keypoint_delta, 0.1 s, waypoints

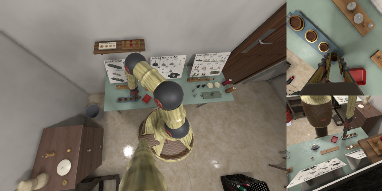R -90 1072 384, 0 100 0, 64 0 77, 24. Base. Camera 1128, 0 93 36, 100 0 0

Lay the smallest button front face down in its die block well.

R500504501515499518485499481 B501501500
